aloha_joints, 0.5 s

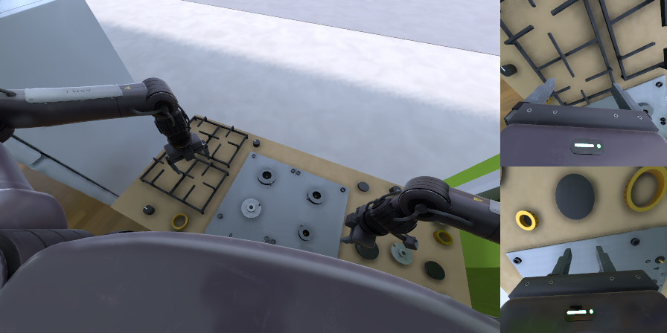R joints 97 78 -129 131 -63 -19 69, 291 -289 929, 1 1 -100, -94 35 0, 47. L joints 102 60 -118 110 -72 0 1, 432 285 986, 0 0 -100, 68 -73 0, 110. Torso joints 835. Base. Head 10 58. Camera 123 11 1532, 52 9 -85, 17 -98 0
[1.777, 1.048, -2.051, 1.918, -1.249, -0.004, 0.022, 1.00, 1.702, 1.358, -2.253, 2.290, -1.102, -0.330, 1.196, 0.42, 0.835, 0.000, 0.000, 0.000, 0.174, 1.014]

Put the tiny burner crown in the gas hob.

[1.776, 1.045, -2.051, 1.914, -1.249, -0.003, 0.022, 1.00, 1.618, 1.788, -2.094, 2.085, -1.141, -0.234, 0.687, 0.42, 0.835, 0.000, 0.000, 0.000, 0.175, 1.014]
